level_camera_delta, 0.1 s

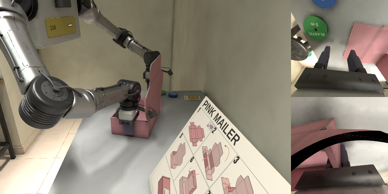R -63 456 745, 1 100 0, -25 0 -97, 9. L 35 426 1147, 0 100 -1, -25 -1 -97, 50. Base. Camera 483, 0 38 92, 100 0 0

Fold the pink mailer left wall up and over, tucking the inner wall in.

R499509500500500501498 L502518510500499500486 B500500500
